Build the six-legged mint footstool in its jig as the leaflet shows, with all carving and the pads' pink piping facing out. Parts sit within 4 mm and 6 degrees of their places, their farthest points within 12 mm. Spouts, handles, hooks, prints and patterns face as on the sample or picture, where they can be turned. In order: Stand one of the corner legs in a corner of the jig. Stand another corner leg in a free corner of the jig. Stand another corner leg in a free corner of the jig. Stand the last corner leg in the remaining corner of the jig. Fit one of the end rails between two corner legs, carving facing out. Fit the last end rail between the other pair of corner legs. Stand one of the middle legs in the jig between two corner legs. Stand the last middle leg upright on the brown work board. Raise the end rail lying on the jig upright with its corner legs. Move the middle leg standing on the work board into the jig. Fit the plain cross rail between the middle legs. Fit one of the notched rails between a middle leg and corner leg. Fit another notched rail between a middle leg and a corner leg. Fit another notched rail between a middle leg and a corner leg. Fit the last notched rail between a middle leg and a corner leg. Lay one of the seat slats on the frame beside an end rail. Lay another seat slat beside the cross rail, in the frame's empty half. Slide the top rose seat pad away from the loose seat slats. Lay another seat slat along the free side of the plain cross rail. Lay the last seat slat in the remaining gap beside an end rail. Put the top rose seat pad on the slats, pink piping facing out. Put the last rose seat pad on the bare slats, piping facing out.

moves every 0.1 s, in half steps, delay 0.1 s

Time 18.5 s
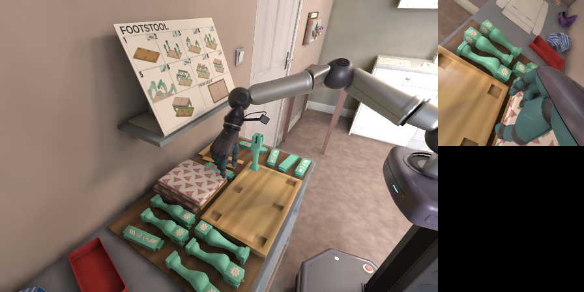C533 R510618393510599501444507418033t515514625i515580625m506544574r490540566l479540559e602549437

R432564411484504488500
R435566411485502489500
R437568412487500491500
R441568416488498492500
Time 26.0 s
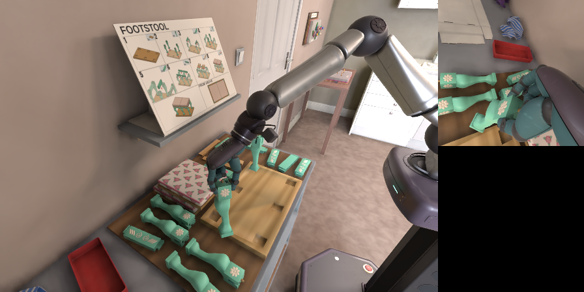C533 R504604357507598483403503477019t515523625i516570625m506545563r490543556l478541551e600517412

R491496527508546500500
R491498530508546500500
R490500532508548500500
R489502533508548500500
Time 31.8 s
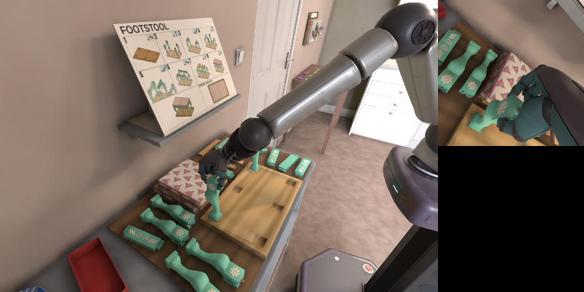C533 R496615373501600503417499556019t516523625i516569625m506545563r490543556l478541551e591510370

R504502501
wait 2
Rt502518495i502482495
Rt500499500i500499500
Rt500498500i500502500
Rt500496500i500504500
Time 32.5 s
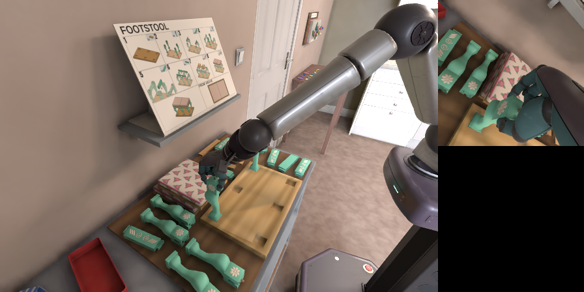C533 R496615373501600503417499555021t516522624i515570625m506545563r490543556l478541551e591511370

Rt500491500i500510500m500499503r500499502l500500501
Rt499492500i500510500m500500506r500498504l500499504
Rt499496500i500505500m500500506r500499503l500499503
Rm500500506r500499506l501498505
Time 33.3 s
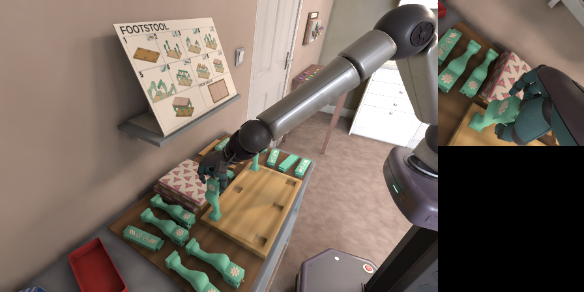C533 R496616373501600503417499556033t515514625i515579625m506544572r490541563l479540557e591511370

Rr500500501
Rl500500501
R501494501
R503472503
R504446504500498500500t500498500i500502500l501499501
R507428501500492500500
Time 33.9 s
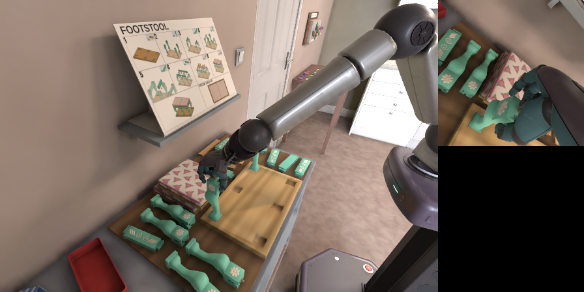C533 R496615373501600503417499556032t515514625i515579625m506544574r490540566l478540559e591510370

R510428495497484500500
R512450484496472499500
R514474472493462499500e523484546
R517498461491456498500
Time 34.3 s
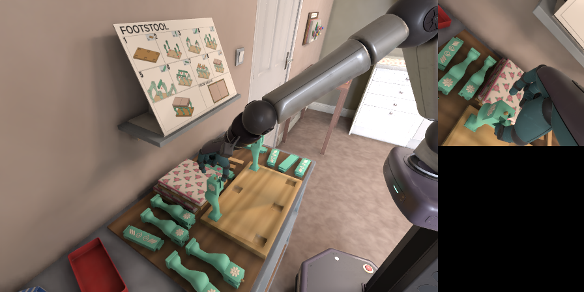C533 R497604372501600502413500549035t515512625i515581625m506544574r490540566l479539560e597505374

R518510454490452499500
R520520448490452499500
R522528447490452499500
R520534445491452498500
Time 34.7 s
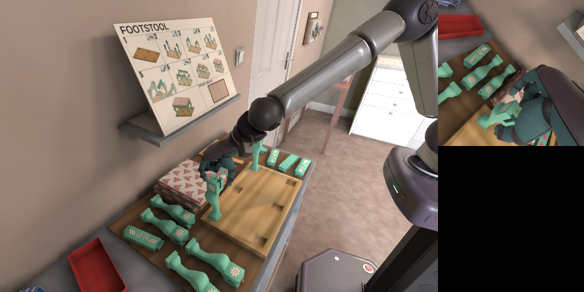C533 R500605365502600498403503523035t515512625i515581625m506544574r490540566l479539560e599504382

R520538445491452498500
R522540444491452498500
R522542444490452499500
R520544442490452499500
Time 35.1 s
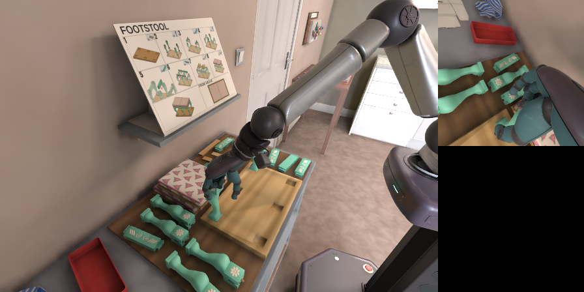C533 R503611355505600494400505495035t515512625i515581625m506544574r490540566l479539560e596509390

R520544442490452499500
R520546442490452499500
R519546444490452499500
R519548444490452499500
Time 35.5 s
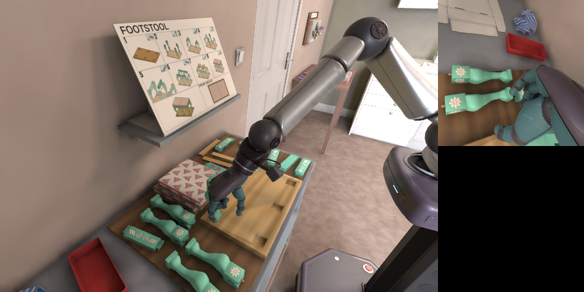C533 R507619345509599491406505467035t515512625i515581625m506544574r490540566l479539560e591519401

R519550444490452499500
R520554445490452499500
R519556447491452498500
R518560451491452498500e467628524
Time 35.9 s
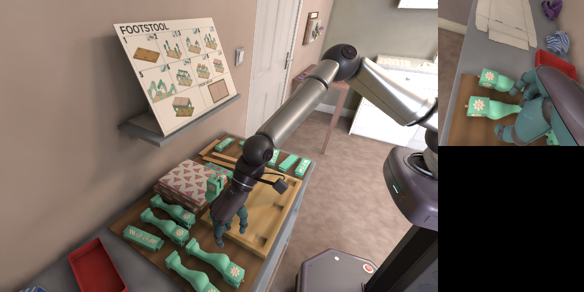C533 R510628335513599489419504441035t515512625i515581625m506544574r490540566l479539560e585536409

R516562455491454498500
R513562465491460498500
R510556477493468499500
R508538488494480500500
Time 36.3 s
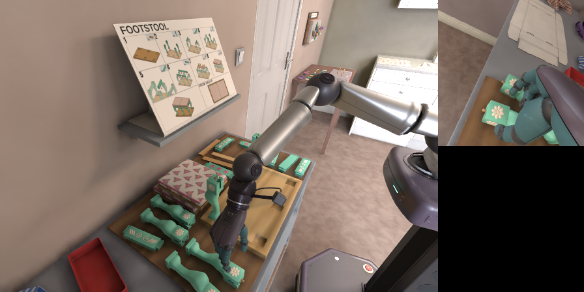C533 R512639327518598488438502422035t515512625i515581625m506544574r490540566l479539560e580556412

hold
hold
hold
hold
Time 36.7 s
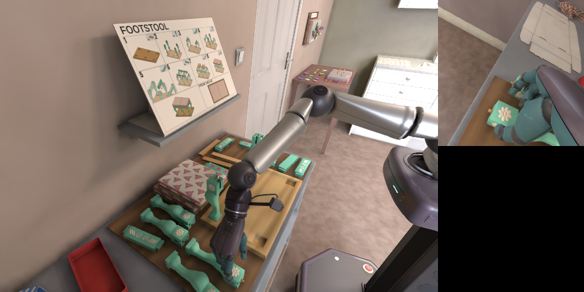C533 R513644326519597487445500416035t515512625i515581625m506544574r490540566l479539560e578563412

R500516500
R500532500
R500546500
R501544501
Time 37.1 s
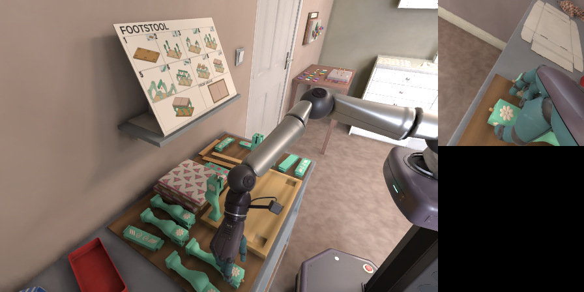C533 R513647325519597487445500416035t515512625i515581625m506544574r490540566l479539560e578565411

R501532501
hold
R503504500
Rt500505500i500495500
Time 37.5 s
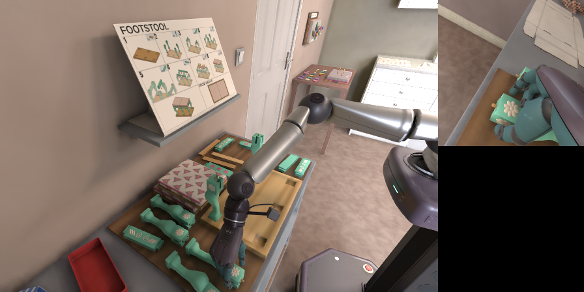C533 R513652326519597487445500417035t515512625i515581625m506544574r490540566l479539560e577569410

hold
Rt500505500i500495500
Rt500504500i500495500
Rt500504500i500495500
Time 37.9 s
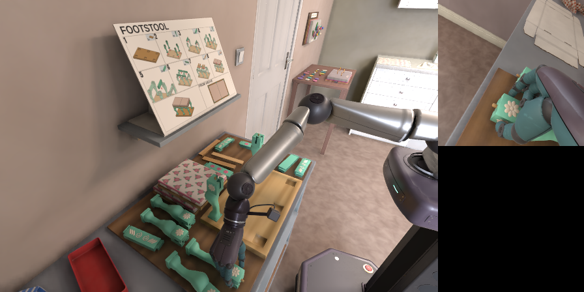C533 R513652325519597487445500417028t516517625i515576625m506544574r490540566l479539560e577569410

Rt499504500i499495500
Rt499504500i499495500
Rt500505500i500495500
Rt501503499i501496499l500500499
Rt501507498i501493498m500500497r500500497l500500498
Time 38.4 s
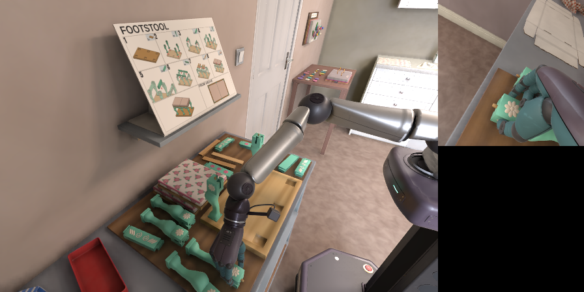C533 R513652325519597487445500417022t515521625i515571626m506544574r490540566l479539560e577569410

Rl501500497
Rt500509499i500492499m500500497
Rt500508499m500500497r500500497l501500497
Ri501492499m500500497
Rm500500497r500500497l500500497
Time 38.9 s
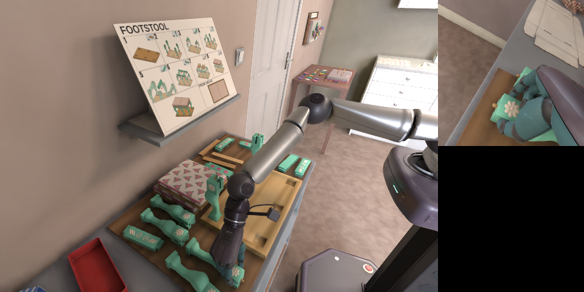C533 R513652325519597487445500417021t515521624i515570626m506544570r491540562l480539556e577569410

hold
Rm500500497r499501498l500501498
R501482501501500501500
R501456501504500504500
R499428504506500508500m500501498r500501498l500501499
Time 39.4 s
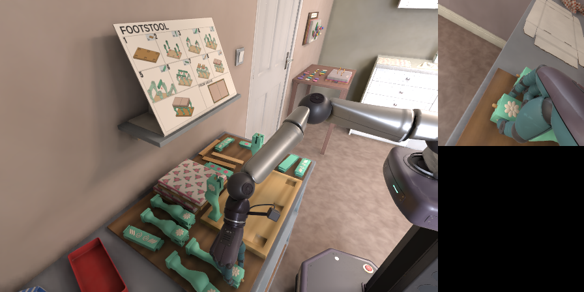C533 R513652325519597487445500417021t515521624i515570626m506544566r490541559l479540553e578568410

R495408506509500511500e510428504
R489398509509500514500
R482396514509500514500
R477398519509500514500
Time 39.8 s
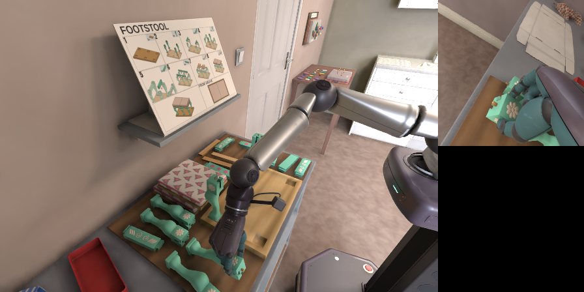C533 R512641326514599491445500417021t515521624i515570626m506545564r490541558l479541552e579557411

R469402525511500515500
R459408530512500516500
R449418538514500518500
R444434541512500516500e504480493
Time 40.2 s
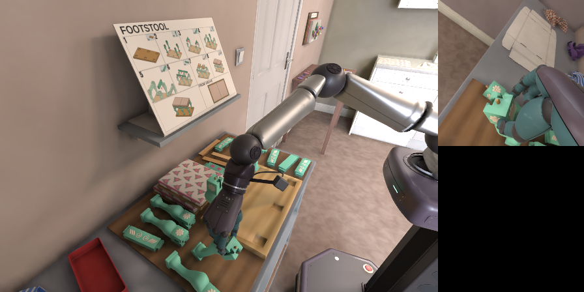C533 R506622330504600498445500417021t515521624i515570626m506545564r490541557l479541552e581545410

R444454541511500518500
R456474533509500514500
R475488521
R492494509
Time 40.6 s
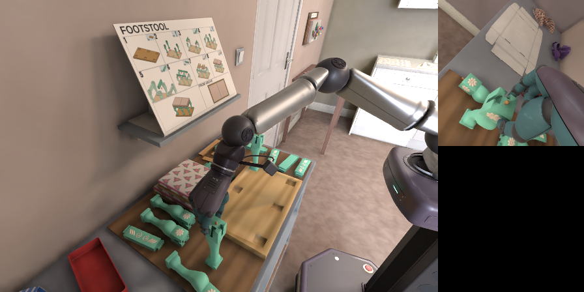C533 R496614337494600504445500417021t515521624i515570626m506545564r490541557l479541552e582542409

hold
hold
R526484513496508499500t501511498i502489497m500500501r500501500
R552468526491518498500t502521495i503479494r500501501
